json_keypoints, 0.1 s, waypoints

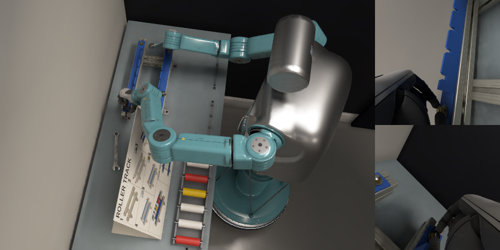R 590 -214 860, 0 0 -100, 35 -94 0, 3, tips 18 34 106, 18 58 108, 6 44 63. L 617 149 864, 10 32 -94, -95 31 0, 3, tips 18 -34 106, 18 -58 108, 6 -44 64. Base. Camera 110 751 2365, 15 -39 -91, -90 -43 4
{"right": {"points": [589.3, -214.1, 980.5, 585.6, -203.0, 860.5, 593.7, -224.4, 860.5], "thumb": [17.9, 33.5, 106.2], "index": [18.2, 58.3, 108.2], "middle": [6.4, 44.3, 63.0]}, "left": {"points": [604.6, 110.3, 977.3, 606.4, 152.3, 864.3, 627.9, 145.3, 864.4], "thumb": [17.9, -33.5, 105.9], "index": [18.3, -58.3, 107.8], "middle": [6.2, -44.1, 63.5]}, "base": [0.0, 0.0, 0.000]}

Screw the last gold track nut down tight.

{"right": {"points": [589.8, -213.8, 979.6, 585.7, -202.6, 859.7, 594.7, -224.1, 859.6], "thumb": [17.9, 33.4, 105.9], "index": [18.3, 59.4, 107.7], "middle": [6.4, 43.8, 63.0]}, "left": {"points": [606.6, 111.7, 976.4, 605.0, 151.5, 862.5, 628.6, 144.8, 862.5], "thumb": [17.9, -31.4, 106.0], "index": [18.3, -58.7, 107.9], "middle": [6.2, -43.7, 64.3]}, "base": [0.2, 0.0, 0.000]}
